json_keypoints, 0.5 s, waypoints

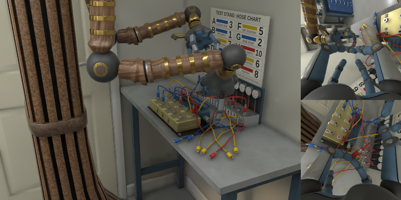R 467 -224 1026, 19 67 -72, 96 -28 -1, 0, tips 0 -9 162, 114 0 178, 0 9 162, -114 0 178. L 500 -119 1138, -23 -80 -56, -58 57 -58, 52, tips 0 36 178, 36 0 178, 0 -36 179, -36 0 179. Camera -202 -1204 1485, 35 86 -38, 92 -39 -3
{"right": {"points": [443.9, -304.2, 1112.6, 457.2, -221.4, 1026.2, 476.4, -227.1, 1026.0], "thumb": [0.0, -8.6, 162.2], "index": [114.4, 0.5, 177.8], "middle": [0.0, 9.4, 162.2], "ring": [-114.2, -0.2, 177.6]}, "left": {"points": [526.6, -23.5, 1204.8, 479.0, -98.8, 1116.8, 520.2, -139.8, 1158.6], "thumb": [0.0, 35.5, 178.5], "index": [35.8, 0.1, 178.4], "middle": [-0.1, -35.7, 178.6], "ring": [-35.6, 0.1, 178.6]}}

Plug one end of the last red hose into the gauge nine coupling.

{"right": {"points": [449.4, -290.4, 1126.8, 462.5, -206.1, 1041.8, 482.3, -211.6, 1041.8], "thumb": [0.0, -1.6, 155.6], "index": [112.0, 0.5, 178.8], "middle": [0.1, -3.0, 151.7], "ring": [-111.9, -0.2, 178.6]}, "left": {"points": [517.7, -53.7, 1173.6, 470.1, -129.0, 1085.6, 511.3, -170.0, 1127.5], "thumb": [0.0, 36.4, 177.7], "index": [36.2, 0.1, 178.6], "middle": [0.0, -35.3, 178.6], "ring": [-35.9, 0.1, 178.4]}}
